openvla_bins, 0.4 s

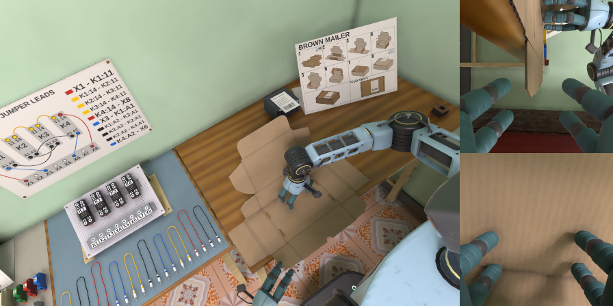R 234 149 933, 16 57 80, -73 62 -29, 72, tips 19 -44 131, 19 44 131, -19 44 131, -19 -45 131. L 164 368 799, 62 -64 45, -10 -64 -76, 48, tips 19 32 131, 19 -32 131, -19 -32 131, -19 32 131. Base. Camera 888, -18 -59 -79

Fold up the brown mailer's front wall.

128 133 131 127 126 125 164 128 128 128 128 128 128 128 128 128 128 128 128 144 123 128 127 125 124 110 128 128 128 128 128 128 128 128 128 128 128 128 128 128 128
